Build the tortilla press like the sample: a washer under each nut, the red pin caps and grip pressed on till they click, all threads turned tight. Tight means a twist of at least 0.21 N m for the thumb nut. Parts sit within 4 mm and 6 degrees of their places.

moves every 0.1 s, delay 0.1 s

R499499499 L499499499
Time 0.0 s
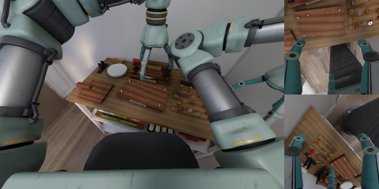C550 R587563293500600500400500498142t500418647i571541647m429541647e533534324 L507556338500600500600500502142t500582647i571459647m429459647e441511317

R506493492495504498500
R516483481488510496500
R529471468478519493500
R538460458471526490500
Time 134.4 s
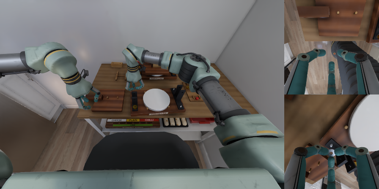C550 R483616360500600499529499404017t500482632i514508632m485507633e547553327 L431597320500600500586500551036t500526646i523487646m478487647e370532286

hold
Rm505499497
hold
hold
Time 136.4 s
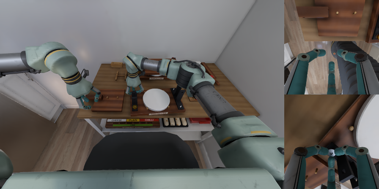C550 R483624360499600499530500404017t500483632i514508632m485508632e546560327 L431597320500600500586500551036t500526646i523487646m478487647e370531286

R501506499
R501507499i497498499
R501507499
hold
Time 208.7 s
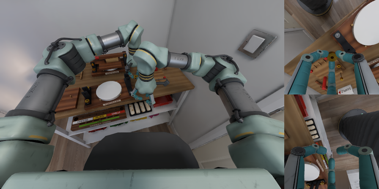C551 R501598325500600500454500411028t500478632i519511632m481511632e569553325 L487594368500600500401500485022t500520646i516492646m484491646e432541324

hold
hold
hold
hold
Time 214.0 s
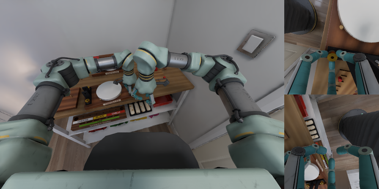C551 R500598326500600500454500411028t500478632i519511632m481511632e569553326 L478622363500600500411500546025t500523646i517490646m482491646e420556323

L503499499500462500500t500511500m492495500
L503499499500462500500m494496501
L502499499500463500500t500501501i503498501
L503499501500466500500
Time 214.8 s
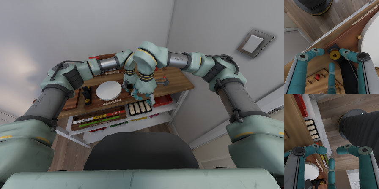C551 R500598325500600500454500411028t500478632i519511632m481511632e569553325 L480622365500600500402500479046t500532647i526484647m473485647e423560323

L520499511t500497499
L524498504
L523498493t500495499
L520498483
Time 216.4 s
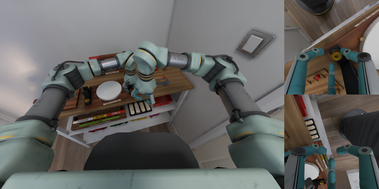C550 R501598326500600500454500411028t500478632i519511632m481511632e569553326 L480622365500600500403500477048t500535647i526484647m473485647e424560323

L519498511t500497500
L523498503t500496499
L522498493t500495499
L519498483t500494498
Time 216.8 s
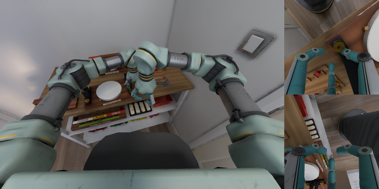C551 R501598325500600500454500411028t500478632i519511632m481511632e569553325 L484622370500600500402500478048t500535648i526484647m473485647e430559324

L513498475
L505499470t500498499
L493499474t500502501
L485500479t500503501
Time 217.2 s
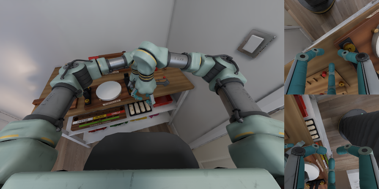C551 R500598325500600500454500411028t500478632i519511632m481511632e569553325 L489622364500600500402500478043t500527645i526484647m473485647e431559324

L479500489t500503501
L477500498t500504501
L480500507t500503501
L484499512
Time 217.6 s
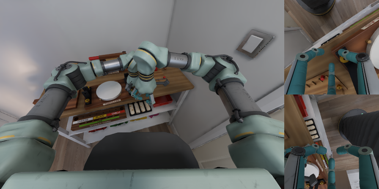C550 R500598326500600500454500411028t500478632i519511632m481511632e569553326 L484622360500600500402500478044t500529646i526484647m473485647e424560323

L489499512t500503501
Lt500501500
hold
Lt500499500
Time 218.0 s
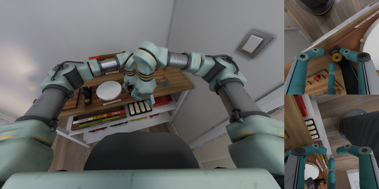C550 R500598326500600500454500411028t500478632i519511632m481511632e569553326 L480623364500600500403500478047t500533647i526484647m473485647e423560323

Lt500498500
hold
L500498500t500497499
L501497505t500497499
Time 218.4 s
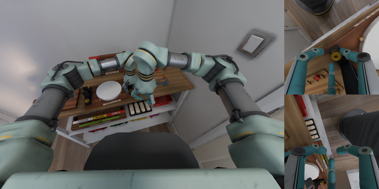C551 R500598325500600500454500411028t500478632i519511632m481511632e569553325 L480622364500600500402500478047t500533647i526484647m473485647e422560323

L503497512t500496499
L508497516
L513497516t500496499
L520498511
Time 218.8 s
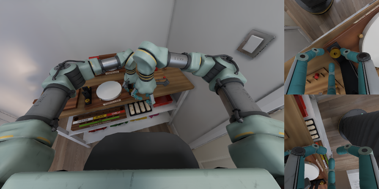C551 R501598326500600500454500411028t500478632i519511632m481511632e569553326 L481622367500600500403500478047t500533647i526484647m473485647e425559324

L524498503t500495498
L524498492t500494498
L520498483
L513498475
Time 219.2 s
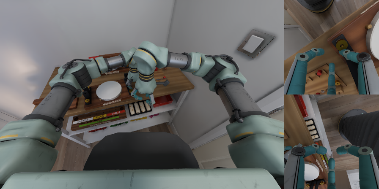C551 R500598325500600500454500411028t500478632i519511632m481511632e569553325 L486622369500600500402500478045t500530646i526484647m473485647e432559324

L503499473500499500500
L493499476t500502501
L485499481t500503501
L480499490t500503501
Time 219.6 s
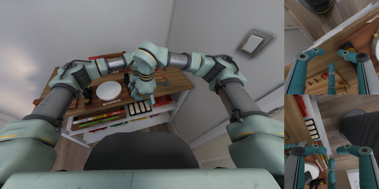C550 R500598325500600500454500411028t500478632i519511632m481511632e569553326 L489622363500600500402500478043t500527645i526484647m473485647e429560324

L478499498t500503501
L480499506t500503501
L484499513
L489499519t500504501
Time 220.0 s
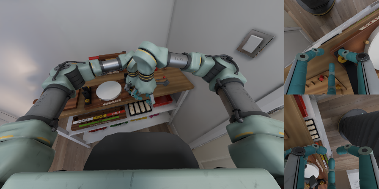C550 R500598326500600500454500411028t500478632i519511632m481511632e569553326 L483622361500600500403500477044t500529646i526484647m473485647e423560323

L495499522
L504499521t500499500
L512499518
L519498510t500497499
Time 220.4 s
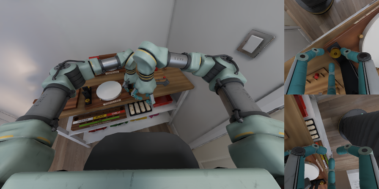C551 R501598326500600500454500411028t500478632i519511632m481511632e569553325 L481622367500600500403500477048t500534647i526484647m473485647e425559323

L524498503t500496499
L523498492t500495499
L520498483
L513498475t500494499
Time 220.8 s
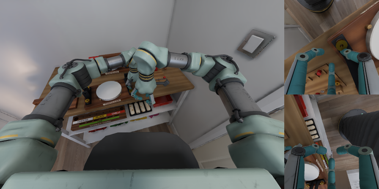C551 R501598325500600500454500411028t500478632i519511632m481511632e569553325 L486622370500600500402500478048t500534647i526484647m473485647e432559324

L505499470t500498499
L493499474t500501500
L485499480t500503500
L480499490t500503501
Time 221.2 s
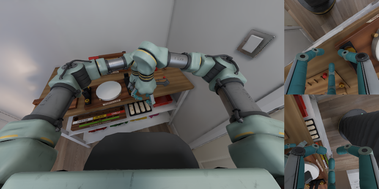C551 R500598325500600500454500411028t500478632i519511632m481511632e569553326 L489622362500600500402500478044t500528646i526484647m473485647e429560324

L479500498
L481500507
L484499513t500503501
L488499519t500504501
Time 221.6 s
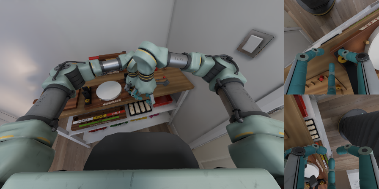C550 R500598326500600500454500411028t500478632i519511632m481511632e569553326 L483622360500600500403500477044t500529646i526484647m473485647e423560323

L494499522
L504499521
L512499518t500497499
L519498511
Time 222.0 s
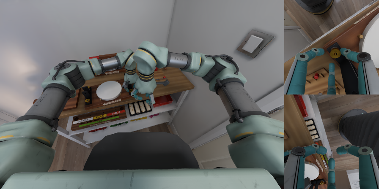C551 R501598326500600500454500411028t500478632i519511632m481511632e569553325 L481623367500600500403500477048t500534647i526484647m473485647e425559324

L524498503t500496499
L523498492t500495499
L520498483
L513498475t500495499
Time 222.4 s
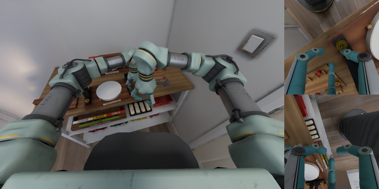C551 R501598325500600500454500411028t500478632i519511632m481511632e569553325 L486622370500600500402500478048t500534647i526484647m473485647e432559324

L505499470e491508498
L493499474e484509497
L485500480t500502501
L480499490t500502501
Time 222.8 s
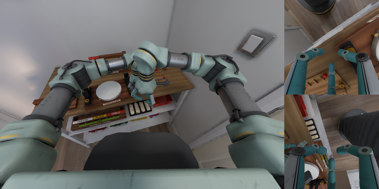C551 R500598325500600500454500411028t500478632i519511632m481511632e569553325 L489622363500600500402500478044t500528646i526484647m473485647e429560324

L478500498t500503501
L481499507
L484499512
L489498512t500503500
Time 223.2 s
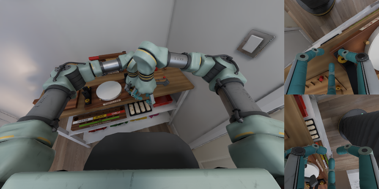C550 R500598326500600500454500411028t500478632i519511632m481511632e569553326 L483623360500600500403500477044t500529646i526484647m473485647e423561323

Lt500501500
Lt500500499
Lt500499499
Lt500498499
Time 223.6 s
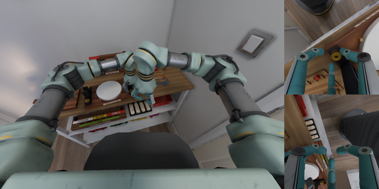C551 R501598326500600500454500411028t500478632i519511632m481511632e569553325 L480623364500600500403500477047t500533647i526484647m473485647e423561323

hold
Lt500497500
Lt500496500
L500499502
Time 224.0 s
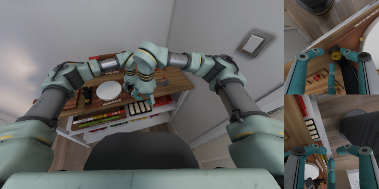C551 R501598325500600500454500411028t500478632i519511632m481511632e569553325 L480622364500600500403500478047t500534647i526484647m473485647e423560323

L501499509t500495499
L504499514
L510499517
L516499514
